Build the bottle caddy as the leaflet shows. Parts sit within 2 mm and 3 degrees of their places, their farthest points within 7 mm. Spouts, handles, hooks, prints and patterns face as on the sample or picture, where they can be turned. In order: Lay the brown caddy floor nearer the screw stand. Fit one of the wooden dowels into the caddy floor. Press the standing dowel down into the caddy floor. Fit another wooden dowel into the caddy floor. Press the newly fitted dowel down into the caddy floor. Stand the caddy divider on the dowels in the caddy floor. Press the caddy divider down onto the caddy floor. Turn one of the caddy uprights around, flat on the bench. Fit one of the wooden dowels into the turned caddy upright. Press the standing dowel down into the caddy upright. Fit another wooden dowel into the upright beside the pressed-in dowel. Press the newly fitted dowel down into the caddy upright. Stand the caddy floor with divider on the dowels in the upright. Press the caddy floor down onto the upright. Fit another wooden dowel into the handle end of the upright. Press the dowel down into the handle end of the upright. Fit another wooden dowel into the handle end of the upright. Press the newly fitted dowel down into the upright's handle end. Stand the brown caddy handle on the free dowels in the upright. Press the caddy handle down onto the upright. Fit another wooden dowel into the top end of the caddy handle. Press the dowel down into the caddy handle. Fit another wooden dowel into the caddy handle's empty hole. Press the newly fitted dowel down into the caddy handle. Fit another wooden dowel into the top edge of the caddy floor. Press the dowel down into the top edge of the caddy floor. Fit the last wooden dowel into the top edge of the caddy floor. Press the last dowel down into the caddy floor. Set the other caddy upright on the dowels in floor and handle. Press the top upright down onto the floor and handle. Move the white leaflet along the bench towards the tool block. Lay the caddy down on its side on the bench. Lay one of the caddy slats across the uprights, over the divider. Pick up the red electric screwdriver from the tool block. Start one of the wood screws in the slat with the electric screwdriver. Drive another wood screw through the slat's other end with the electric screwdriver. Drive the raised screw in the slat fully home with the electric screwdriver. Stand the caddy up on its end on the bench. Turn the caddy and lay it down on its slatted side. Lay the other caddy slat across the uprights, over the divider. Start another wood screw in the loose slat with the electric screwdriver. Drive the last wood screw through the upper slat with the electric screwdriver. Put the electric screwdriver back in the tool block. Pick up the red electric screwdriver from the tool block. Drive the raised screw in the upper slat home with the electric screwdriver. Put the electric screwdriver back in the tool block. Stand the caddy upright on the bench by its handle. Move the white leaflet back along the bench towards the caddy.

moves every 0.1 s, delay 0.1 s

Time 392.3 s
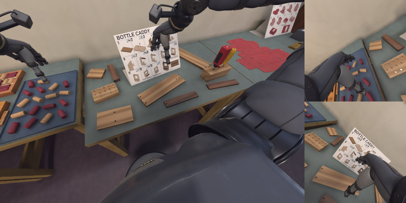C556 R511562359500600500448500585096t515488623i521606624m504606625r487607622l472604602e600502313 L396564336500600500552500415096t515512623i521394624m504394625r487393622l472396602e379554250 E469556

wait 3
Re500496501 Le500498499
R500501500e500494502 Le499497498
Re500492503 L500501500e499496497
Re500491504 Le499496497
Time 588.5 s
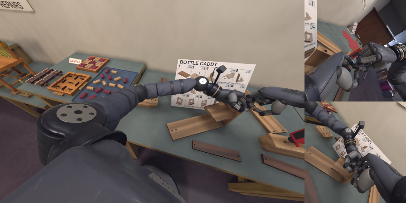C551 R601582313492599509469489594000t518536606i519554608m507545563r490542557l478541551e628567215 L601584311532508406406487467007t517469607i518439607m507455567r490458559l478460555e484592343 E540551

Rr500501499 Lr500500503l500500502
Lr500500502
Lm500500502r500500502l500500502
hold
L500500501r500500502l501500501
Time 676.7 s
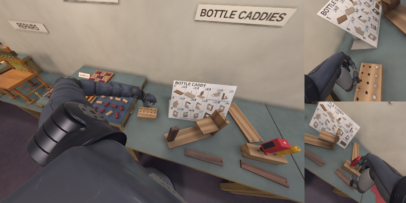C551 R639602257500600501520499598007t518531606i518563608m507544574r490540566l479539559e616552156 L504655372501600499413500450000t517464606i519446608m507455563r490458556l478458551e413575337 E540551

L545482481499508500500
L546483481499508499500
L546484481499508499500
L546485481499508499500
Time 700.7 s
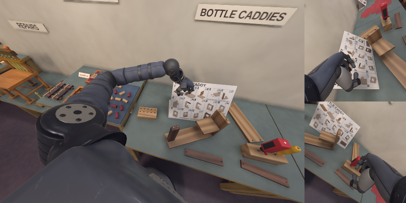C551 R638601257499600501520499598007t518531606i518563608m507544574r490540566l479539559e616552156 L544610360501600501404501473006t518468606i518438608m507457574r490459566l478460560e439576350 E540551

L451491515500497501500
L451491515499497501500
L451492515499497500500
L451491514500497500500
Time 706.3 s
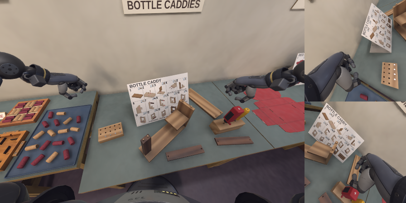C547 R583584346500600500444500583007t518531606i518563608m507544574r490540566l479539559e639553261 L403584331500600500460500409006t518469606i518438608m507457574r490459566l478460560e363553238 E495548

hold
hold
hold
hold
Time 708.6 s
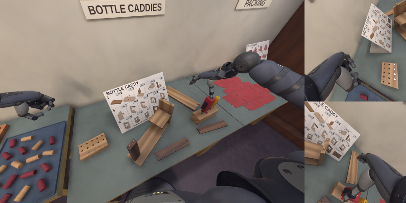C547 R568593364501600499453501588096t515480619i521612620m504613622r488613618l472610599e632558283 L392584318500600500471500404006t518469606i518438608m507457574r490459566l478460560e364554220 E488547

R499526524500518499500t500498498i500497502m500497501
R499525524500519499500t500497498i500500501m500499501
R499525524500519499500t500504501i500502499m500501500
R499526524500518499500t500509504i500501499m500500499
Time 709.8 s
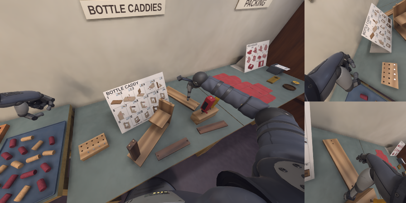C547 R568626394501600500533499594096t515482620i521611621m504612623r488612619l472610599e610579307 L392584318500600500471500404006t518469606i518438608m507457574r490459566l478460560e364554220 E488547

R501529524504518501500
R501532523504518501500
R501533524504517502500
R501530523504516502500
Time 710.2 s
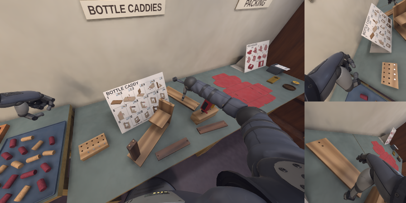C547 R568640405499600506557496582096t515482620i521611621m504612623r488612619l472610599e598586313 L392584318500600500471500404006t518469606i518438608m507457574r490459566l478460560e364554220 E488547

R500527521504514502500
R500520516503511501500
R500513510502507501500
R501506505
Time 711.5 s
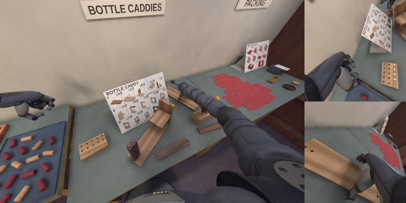C547 R569654412498599510570494571096t515482620i521611621m504612623r488612619l472610599e586592316 L392584318500600500471500404006t518469606i518438608m507457574r490459566l478460560e364554220 E488547

R500512500
R500510500
R500507500
hold
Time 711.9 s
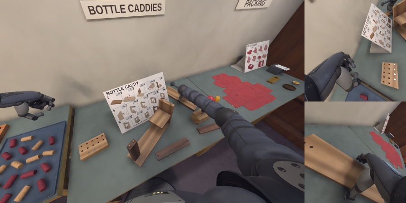C547 R569658412498599510570494571096t515482620i521611621m504612623r488612619l472610599e584593316 L392584318500600500471500404006t518469606i518438608m507457574r490459566l478460560e364554220 E488547

hold
Rt500502502i500498502m500495503r500496502l500493505
Rt500510505i500491505m500488503r500488503l501487508
Rt500511504i500489504m500487502r500488503
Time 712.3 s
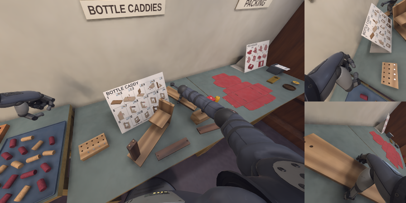C547 R569658412498599510570494571096t515485622i521609623m504607625r488608620l472603603e584593316 L392584318500600500471500404006t518469606i518438608m507457574r490459566l478460560e364554220 E488547

Rt500512503i500488503m500489501r500491501
Rt500502500i500498500m500501500r500499500l500501499
Rt500513503i500499501m500498501r500498500
Rt500528504i500492502m500494500r500496501
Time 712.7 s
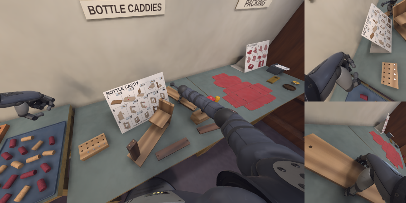C547 R569658412498599510570494571096t515490623i521603625m504602625r488602621l472598605e584593316 L392584318500600500471500404006t518469606i518438608m507457574r490459566l478460560e364554220 E488547

Rt500539503i499483504m500489501r500494501
Ri499482503m500488500r500493501
Rt500541502i500477504m500483500l500496502
hold
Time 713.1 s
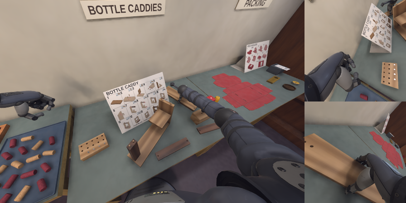C547 R569658412498599510570494571095t516492624i520603625m504602625r487602621l472599605e584593316 L392584318500600500471500404006t518469606i518438608m507457574r490459566l478460560e364554220 E488547

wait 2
Rt500521503i500489503m500491500r500496501
Rt500501500i500499500m500500501r500501500l500501500
Rt500499500i500501500m500502500r500502500l500503499
Rt500498499i500502499m500503500r500503500l500503499
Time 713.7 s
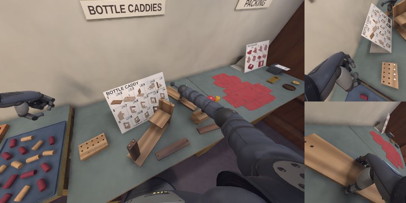C547 R569658412498599511570494571096t516490624i521604625m504603626r487603621l472596606e584593316 L392584318500600500471500404006t518469606i518438608m507457574r490459566l478460560e364554220 E488547

Rt500498500i500504499m500504499r500504500l500504498
Rt499494497i500509496m500508497r500508497l500507496
Rt499488494i500512493m500508496r500509496l500510494
Rt499492495i500509494l500513491
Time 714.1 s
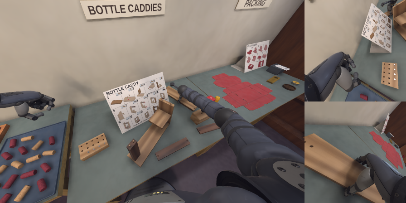C547 R569658412498599510570494571096t516486622i521608623m503609624r487610620l472601604e584593316 L392584318500600500471500404006t518469606i518438608m507457574r490459566l478460560e364554220 E488547

Rt500497498i500503497l500509494
Rl500504497
R500498500
R500495500
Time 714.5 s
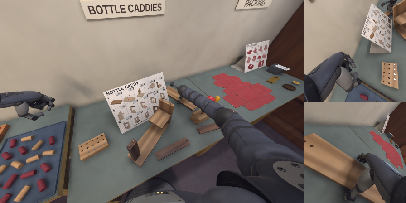C547 R569658412498599510570494571096t515480619i521614619m503613622r487615617l472612597e584593316 L392584318500600500471500404006t518469606i518438608m507457574r490459566l478460560e364554220 E488547

R500490500
R501485500
R501484499e509492501
R501487500
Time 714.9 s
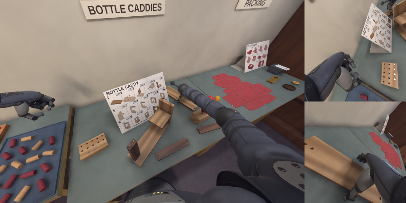C547 R569653412498599511570494571096t515480619i521614619m503613622r487615617l472612597e586591316 L392584318500600500471500404006t518469606i518438608m507457574r490459566l478460560e364554220 E488547

R500493500
R500497500
hold
hold
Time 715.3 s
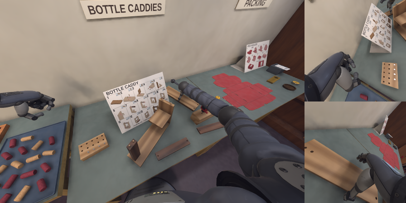C547 R569651412498599510570494571096t515480619i521614619m503613621r487615617l472612597e587590317 L392584318500600500471500404006t518469606i518438608m507457574r490459566l478460560e364554220 E488547

hold
R499503499
R499506499500501500500
R498509499500502500500
R499511499
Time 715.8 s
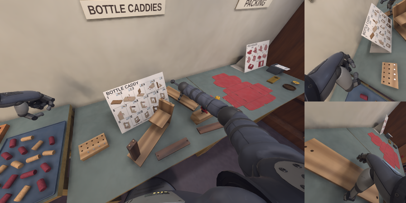C547 R569653412498599510571494570096t515480619i521614619m503613621r487615617l472612597e586591317 L392584318500600500471500404006t518469606i518438608m507457574r490459566l478460560e364554220 E488547

R499512499
R500511499
R500508500
R500506500
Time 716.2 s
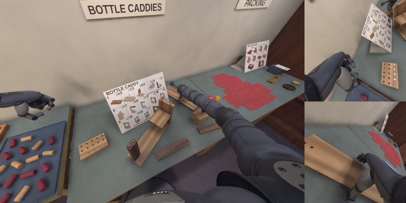C547 R568657411498599510572494570096t515480619i521614619m503613621r487615617l472612597e584593317 L392584318500600500471500404006t518469606i518438608m507457574r490459566l478460560e364554220 E488547

hold
hold
R500500500t500504502i500498502m501496502r501496503l500497502
Rt500511506i500490506m501488504r501488504l500491506
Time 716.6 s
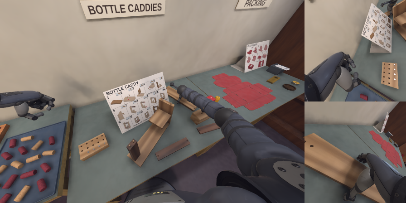C547 R568658411498599510572494570096t515481619i521613620m504613622r487614618l472611598e584593317 L392584318500600500471500404006t518469606i518438608m507457574r490459566l478460560e364554220 E488547

Ri500489505m500488503r500487504l500491506
Rt500510504i500486504m500489502r500488502l500491506
Rt499508502i500491502m500504500r500499501l500493504
Rt500505501i500498501m500499501r500499500l500496502
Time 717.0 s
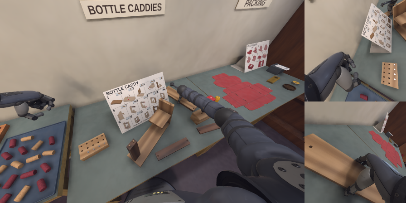C547 R569658412498599511572494570096t515488623i520602625m504602625r488601622l472599605e584593317 L392584318500600500471500404006t518469606i518438608m507457574r490459566l478460560e364554220 E488547

Rt500521504i500493502m500494501r500499500
Rt501536503i500484504m500487501r500496501
Rt501539502i500481504m500489500r500495501
Rt501540502i500479503m500485499r500494501l500501500
Rt501540502i500477502l500499501
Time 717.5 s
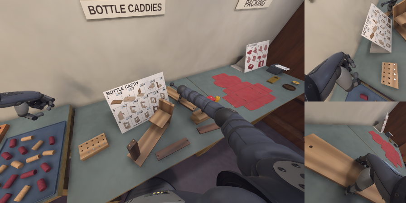C547 R568658412498599511571494570095t516492624i521603625m504602626r487602622l473596606e584593317 L392584318500600500471500404006t518469606i518438608m507457574r490459566l478460560e364554220 E488547

Ri500477503
hold
Li499499500
Lt500505506i499491505m499499505r500501501
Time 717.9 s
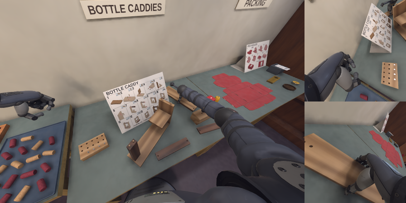C547 R569658412498599510571494570095t516491624i521602625m504601625r487601622l473594608e584593317 L392584318500600500471500404006t518469606i518438608m507457574r490459566l478460560e364554220 E488547

Lt500525516i498472510m498487524r499500513l501502506
Lt498550511i501448504m497454539r497477541l499494529
Lt495558496i503451497m498423529r496434545l494460545
Lt497542487i505464491m499426508r497414523l488423524
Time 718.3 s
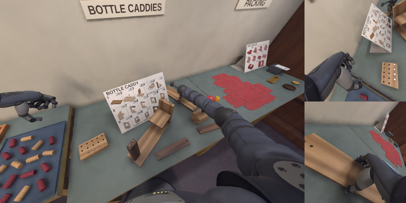C547 R569658411498599510572494570095t516492624i521602625m504601625r487602622l473593608e584593317 L392584318500600500471500404075t517504622i517397617m504431609r489452596l479461579e364554220 E488547

Rt499540502 Lt499521486i503481492r500439501l492421493
Lr502474492l495456482
Lt501503497r501488494l501486489
R500500500 Ll501495494
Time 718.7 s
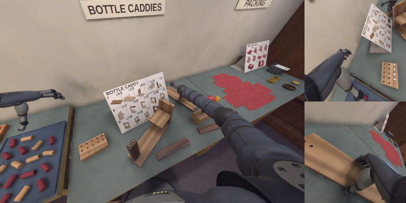C547 R568658411498599510572494570095t516492624i521602625m504601625r487602622l473594608e584593317 L392584318500600500471500404096t515536607i521370608m503370608r488377609l468379588e364554220 E488547

R500498500 Ll501497496
R500494500 Ll500498497
R500486500501500500500 Lr500500499l500499499
R500477500502500501500t498540502m501485500r501494501
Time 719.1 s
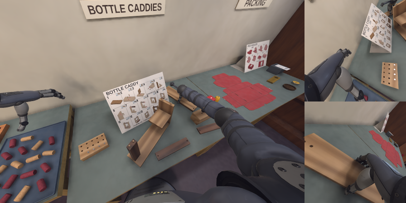C547 R568657411498600510572495570095t516491624i521602625m504601625r487601622l473594608e585592316 L392584318500600500471500404096t515537607i521370607m503370608r487369605l469376584e364554220 E488547

R500468499505501502500
R499459497507502504500
R498453495510502507500e528489491
R497449493513503509500i499480502e530489488
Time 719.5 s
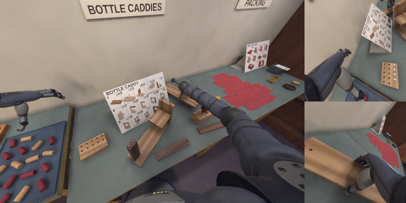C547 R568643411494598517573492568095t514491624i521601625m504601625r488602621l473594608e594589314 L392584318500600500471500404096t515537607i521370607m503370608r487369604l469375583e364554220 E488547

R494449490515503510500e528492486
R490449488516502510500e524494486 L500499499t500496504i500506505m501504504r500504504l501504505
R486450487517501508500t502540503e520495488 L503496501499501499500t500489509i500514511m501512510r500512510l503510511
R483452485517500508500e516496489 L507492504498502497500t500488509m500512510l502511511
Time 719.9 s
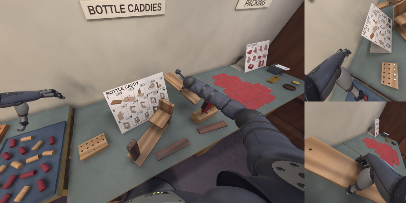C547 R564622407483590539577488563095t514491624i521601625m504601625r488602621l473594608e604586308 L392584318500600500471500404096t515535609i521373610m504372610r487371606l470377586e364554221 E488547

R479455484517499507500e513498490 L514486508497505494500t500490507i500507505m500506504r500507506l501505505
R477457483517498506500e510498492 L520479512496507492500t500496503i500502501r500504503l500503502
R474461482517496506500e507501493 L525473516495508490500t500503497i500503501m500501500
R472463481517495506500t503540503m500486501r500494501e505502494 L529470517494509488500t500506495i500501500m500503502
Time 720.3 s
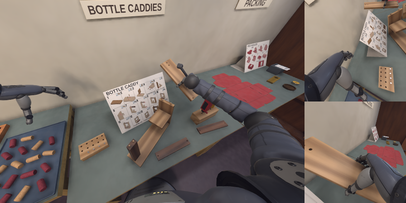C547 R555602401474576560577479560096t514491624i521601625m504601625r488602621l473594608e608586305 L399577322509599494464498407096t515523617i521383618m504380617r488382615l472386595e364560235 E488547

R470466479517494505500e502504496 L529470517494510486500t500500499
R469467478518494504500e499506497 L528471516495509486500t500497502
R467469477518494504500e495508499 L526473514497509485500t500497502
R466471477518494504500t504540503r500494501e492509501 L524476512498509485500t500498502i500499500
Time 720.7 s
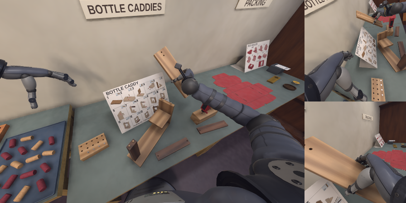C547 R541587393464557574574469560096t514490624i520601625m504601625r488601621l473594608e608588303 L412564328528595484451500413096t515524616i521384618m504383619r488383615l472387595e368562254 E488547

R465473475518494503500e489512502 L521478510498509484500t500497501i500502501m500502501
R464474475518495503500e484514504 L520480510499509484500t500500501i500500501m500500501
R463475474518495503500e482515505 L519482510500509484500t500499500
R463476473518495503500e479515505 L519483509500509485500m500499500
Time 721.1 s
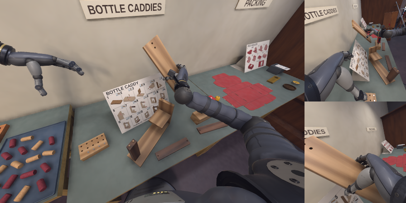C547 R526575383456534583571457556096t515490624i520601625m504601625r487601622l473594608e601594305 L422554333546586477440511421096t515523617i521384618m504384620r488383615l472387595e373564265 E488547

R463477471518495503500e477515506 L518483508500509485500
R463477471518495502500e475514506 L517484507500509484500
R463477471518495502500e474512507 L516486506499510484500
R462478471518495502500e474510507 L515487506500510485500
